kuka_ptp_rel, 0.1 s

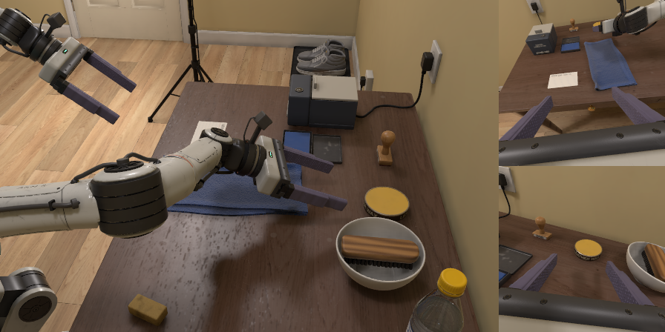R joints 105 43 -124 88 -150 64 105, 709 -411 58, 76 -49 -42, -54 -84 0, 105. L joints 103 46 -87 129 -112 57 -129, 472 24 142, 57 -52 -64, -68 -74 0, 128. Torso joints 167. Camera 123 -897 688, 48 62 -62, 79 -62 -1

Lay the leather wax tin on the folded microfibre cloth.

R: PTP_REL {A1 -1.21, A2 -1.07, A3 -1.08, A4 -5.10, A5 0.16, A6 -4.20, A7 -0.17}
R: GRIP(108.2)
L: PTP_REL {A1 -0.03, A2 -0.03, A3 -0.02, A4 0.01, A5 -0.07, A6 0.00, A7 0.04}
